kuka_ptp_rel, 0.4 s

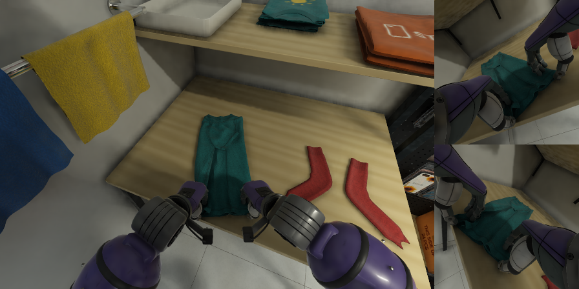R joints 23 35 -40 131 5 -74 43, 358 -86 818, 0 7 -100, 98 21 2, 26, tips 15 26 125, 21 67 126, 4 67 125, -12 68 121. L joints 14 16 -32 129 -3 -77 26, 355 48 818, 1 -7 -100, -98 21 -2, 26, tips 15 -26 124, 21 -67 125, 4 -67 125, -13 -68 121. Torso joints 461. Base. Head 0 50. Camera 150 0 1343, 64 0 -77, 0 -100 0

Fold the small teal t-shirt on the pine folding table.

R: PTP_REL {A1 -0.08, A2 -0.10, A3 -0.07, A4 -0.60, A5 -0.16, A6 0.60, A7 -0.03}
R: GRIP(25.3)
R: SET_thumb({thumb_x 0.2, thumb_y 2.0, thumb_z -1.1})
R: SET_index({index_x 0.9, index_y -1.4, index_z -0.6})
R: SET_ring({ring_x 0.0, ring_y -1.0, ring_z 0.0})
L: PTP_REL {A1 -0.16, A2 0.01, A3 -0.05, A4 -0.33, A5 -0.14, A6 0.47, A7 0.06}
L: GRIP(26.2)
L: SET_thumb({thumb_x 0.1, thumb_y -1.0, thumb_z 0.0})
L: SET_index({index_x 0.0, index_y 1.5, index_z -0.1})
L: SET_middle({middle_x 0.7, middle_y -1.2, middle_z -0.5})
L: SET_ring({ring_x 0.0, ring_y 1.0, ring_z 0.0})
